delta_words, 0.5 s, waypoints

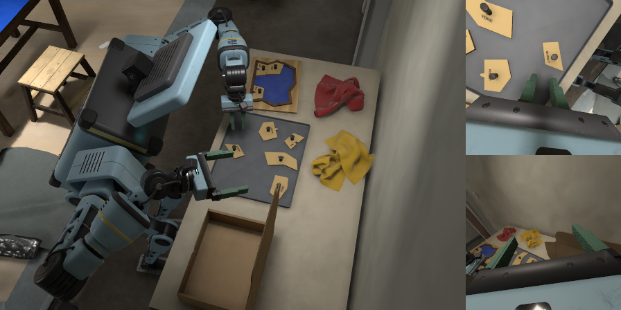R -26 970 632, 93 21 29, 31 -4 -95, 110. L -26 1299 1050, 1 95 -30, -100 0 -6, 27. Base. Camera 2180, -3 82 58, 100 3 0

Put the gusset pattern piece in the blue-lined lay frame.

R right 0 tipaway 0 L left 16 down 21 near 46 cw 7 B500500500
